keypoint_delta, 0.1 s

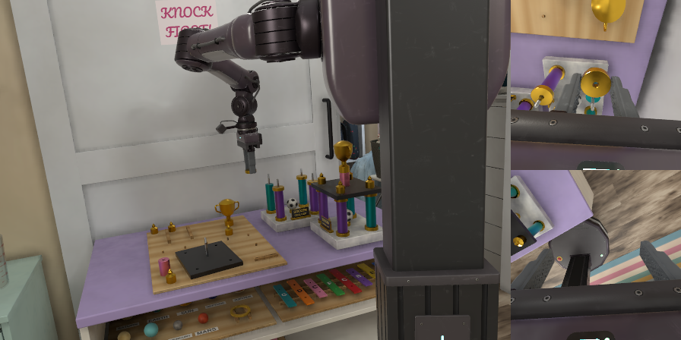R 494 124 1095, 0 100 0, 99 0 -12, 110. L -41 267 1300, 0 100 0, -29 0 96, 36. Base. Camera 459, -2 21 98, 100 9 0

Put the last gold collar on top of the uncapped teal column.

R500500500501500500501500500 L542486512503501493498501508 B500500500
